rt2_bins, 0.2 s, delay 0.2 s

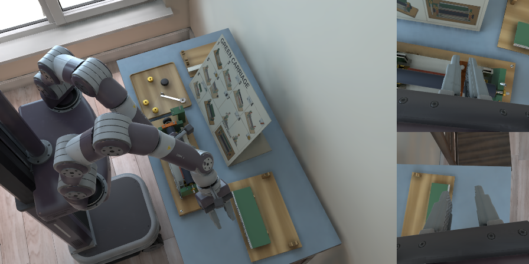R 433 -430 252, 13 -58 -80, -98 -21 0, 38. L 431 -139 160, 56 5 -83, 2 -100 -5, 13. Base. Camera 266 -747 1474, 14 45 -88, 94 -34 -2

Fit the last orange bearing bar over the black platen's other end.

0 128 128 128 128 128 128 151 126 105 119 127 134 129 255 128 128 128
